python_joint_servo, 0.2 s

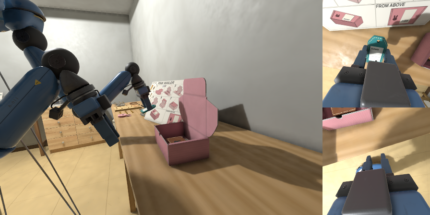R joints -11 -7 143 -6 -112 8, 410 -169 119, 42 -1 -91, 0 -100 1, 28. L joints -1 20 111 -7 -113 6, 573 235 124, 31 10 -95, 16 -99 -5, 51. Torso joints 617. Base. Camera 458 -576 264, 23 96 -18, 97 -24 -7
right.servo_j([-0.199, -0.117, 2.498, -0.096, -1.953, 0.145])
right.gripper.move(0.028)
left.servo_j([-0.009, 0.357, 1.932, -0.116, -1.976, 0.102])
left.gripper.move(0.051)
torso.move(0.617)
base.move(0.000, 0.000, 0.000)

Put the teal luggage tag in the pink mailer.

right.servo_j([-0.198, -0.117, 2.498, -0.095, -1.953, 0.145])
left.servo_j([-0.102, 0.395, 1.870, -0.098, -1.976, 0.174])
left.gripper.move(0.041)
